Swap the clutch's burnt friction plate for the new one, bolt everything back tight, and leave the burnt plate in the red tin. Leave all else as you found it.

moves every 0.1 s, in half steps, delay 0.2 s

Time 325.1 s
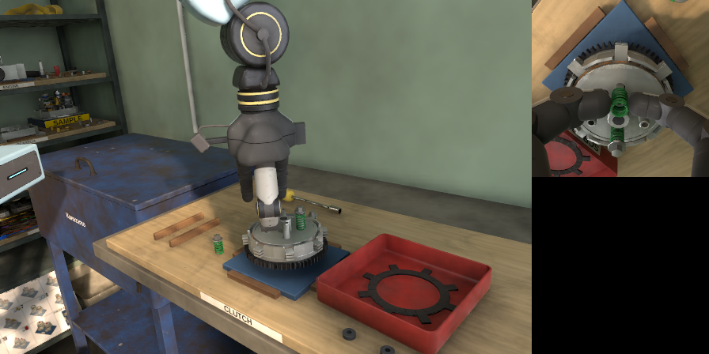C519 R495571400500600500493500600013t500480657i530611668m500516660r470611667e414422380

R500504500
hold
hold
Rt500501500m500499500
Rt500501500m500499500
Rt500499500m500501500
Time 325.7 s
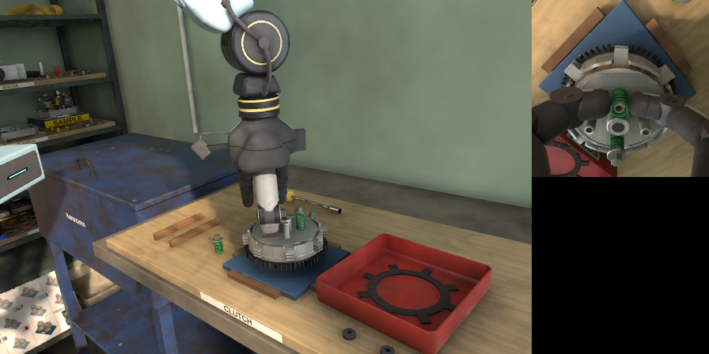C519 R495573400500600500493500600013t500480657i530611668m500516660r470611667e415423380

hold
Rt500498500m500501500
Rt500498500m500501500
Rt500495500i500501499m500505500r500501499
Ri500507495m500506500r500507495
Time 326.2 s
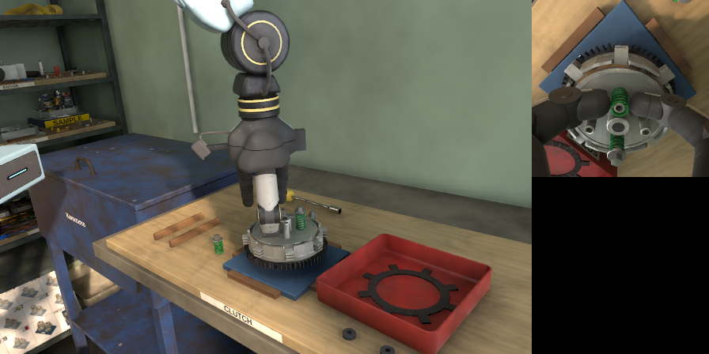C519 R495573400500600500493500600016t500479658i530611668m500518660r470611667e415423380

Ri500510492r500510493
Ri500511492r500510493
Ri500508494r500507494
Rr500504496
Ri500501499r500502498
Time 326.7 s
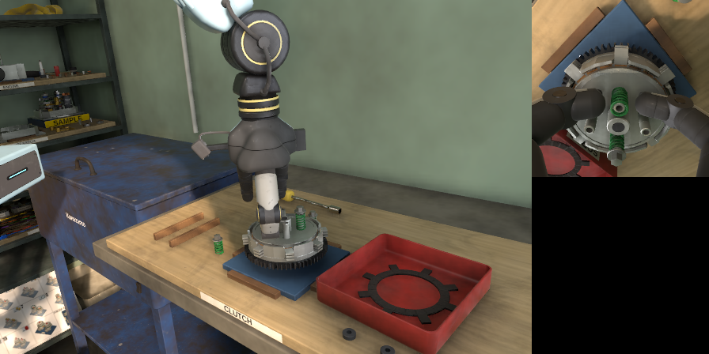C519 R495573400500600500493500600026t500474658i530623659m500524660r470623659e415423380

Rr500503497
Ri500501499r500503497
Rr500505496
Ri500503497r500503497
R500496500
R500488500r500505496
R500476500i500503497r500503497
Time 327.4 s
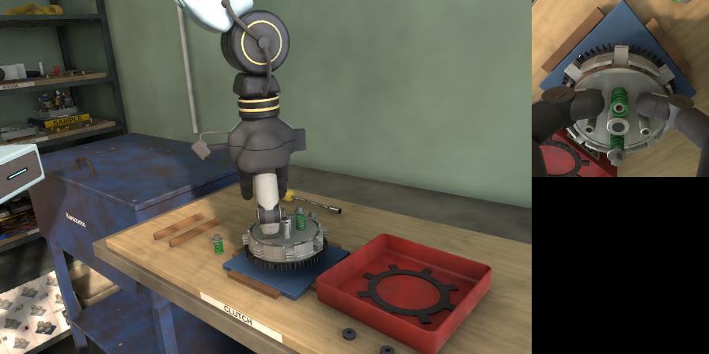C519 R495573400500600500493500600026t500474658i530623659m500524661r470620661e415423380

R498466501
R498456501t500503500i500503498m500496499r500504496
R500446500t500501500m500498499
R489452505500504500500t500502499i500499501m500497498r500504497
R466476518501510502500t500502500i500501499m500498500r500506495
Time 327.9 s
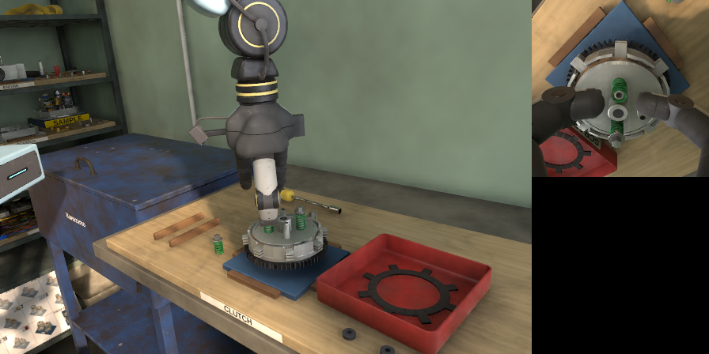C519 R495565401501600500492500600024t500475658i530623658m500522660r470619662e409419381

R446506530499514502500t500499500m500499500
R436536538498518501500t500501500i500498502m500498500r500500499
R434552538500518500500t500502500i500502498m500499500r500501499
R434558538502518499500t500501500i500502498m500499500r500501499
R444550531500514500500t500502499i500499500m500498499r500501499
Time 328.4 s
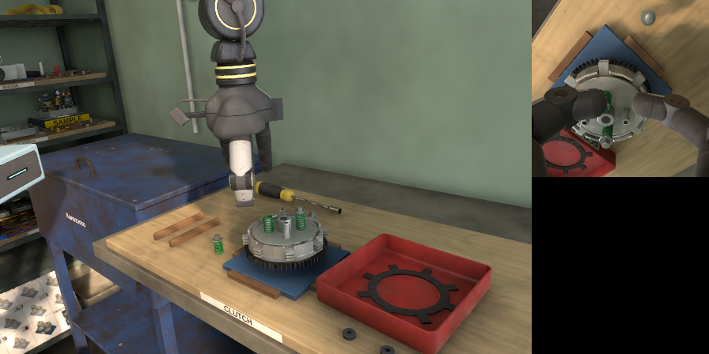C519 R484565407500600499504501600020t500476658i530621660m500520659r470622660e404414387

R457540523500510500500t500499500i500503497m500501500r500503497
R473524516500506500500t500502500i500503498m500498500r500502498
R487510506i500502498r500500499
Ri500499501r500499501
Rt500501500i500504497m500500501r500505495
